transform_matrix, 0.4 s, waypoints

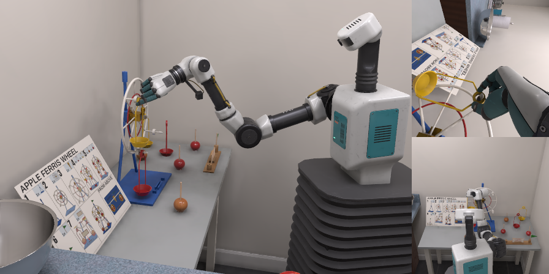R 732 -221 388, 79 -27 -56, 34 94 3, 13, tips 15 27 124, 15 64 125, 6 45 62, -10 43 56, -22 42 51. Base. Camera 740 1114 738, -17 -93 -34, -99 16 4
matrix: -0.514 0.344 0.786 0.732 0.218 0.938 -0.269 -0.221 -0.830 0.033 -0.557 0.388; gripper: 0.013; thumb: 0.015 0.027 0.124; index: 0.015 0.064 0.125; middle: 0.006 0.045 0.062; ring: -0.010 0.043 0.056; little: -0.022 0.042 0.051
base: 0.000 0.000 0.000

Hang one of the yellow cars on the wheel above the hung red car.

matrix: -0.514 0.344 0.786 0.732 0.217 0.938 -0.269 -0.221 -0.830 0.032 -0.557 0.388; thumb: 0.015 0.025 0.124; index: 0.016 0.067 0.125; little: -0.021 0.042 0.052
